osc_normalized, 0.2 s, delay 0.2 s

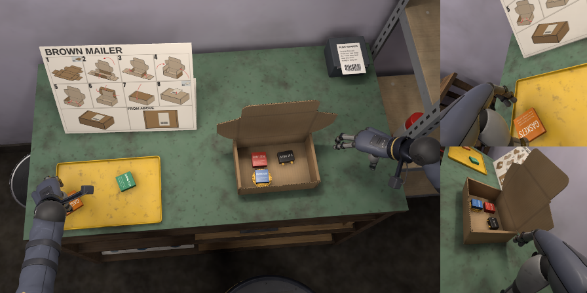R 525 -221 123, 6 7 -100, 63 77 9, 96, tips 15 -12 123, 24 105 124, 7 106 125, -10 40 66, -21 39 60. L 486 621 64, 0 0 -100, -87 -49 0, 65, tips 15 -7 124, 24 -87 126, 7 -87 125, -10 -40 66, -22 -39 60. Base. Camera 145 201 1266, 36 -3 -93, -8 -100 0

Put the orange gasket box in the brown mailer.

[0.000, 0.000, 0.000, 0.000, 0.000, 0.000, -0.99, 0.000, 0.000, 0.000, 0.000, 0.000, 0.000, 0.000, 0.000, 0.000, 0.000, 0.000, 0.000, 0.000, 0.000, 0.000, -0.012, 0.000, -0.126, 0.001, -0.001, 0.009, -0.37, 0.000, 0.000, 0.000, 0.000, 0.000, 0.000, 0.000, 0.000, 0.000, 0.000, 0.000, 0.000, 0.000, 0.000, 0.000, 0.000, 0.000, 0.000]
